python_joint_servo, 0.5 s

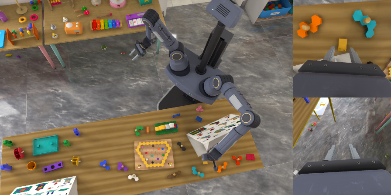R joints 52 21 -41 137 111 57 14, 216 -504 945, 66 -30 -68, -42 -91 0, 42. L joints 49 55 28 82 123 -49 49, 478 440 818, 0 0 -100, 68 -73 0, 48. Torso joints 587. Base. Camera 1012 249 2579, -33 -24 -91, -64 77 2
right.servo_j([0.914, 0.372, -0.710, 2.394, 1.930, 0.989, 0.240])
right.gripper.move(0.042)
left.servo_j([0.854, 0.963, 0.488, 1.440, 2.148, -0.852, 0.853])
left.gripper.move(0.048)
torso.move(0.587)
base.move(0.000, 0.000, 0.000)

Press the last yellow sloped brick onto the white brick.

left.servo_j([0.850, 1.058, 0.459, 1.383, 2.114, -0.807, 0.848])
